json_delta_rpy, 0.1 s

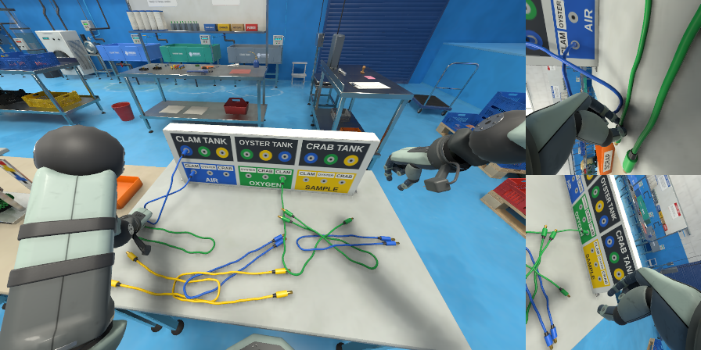R 478 -275 1076, 8 -19 -98, 91 42 -1, 10, tips 13 23 105, 13 56 105, 5 37 63, -8 34 55. L 439 490 812, 8 56 -82, -100 9 -4, 0, tips 12 -29 104, 13 -48 106, 6 -36 62, -8 -34 56. Base. Head 7 41. Camera 137 9 1369, 74 9 -66, 12 -99 0

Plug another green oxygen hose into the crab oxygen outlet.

{"right": {"grip": 0.12}, "left": {"thumb": {"thumb_x": 0.5, "thumb_y": -8.1, "thumb_z": -2.8}, "index": {"index_x": 1.1, "index_y": 7.6, "index_z": -3.5}, "middle": {"middle_x": 0.0, "middle_y": 0.0, "middle_z": -1.6}, "ring": {"ring_x": 0.0, "ring_y": 0.2, "ring_z": -2.3}}}
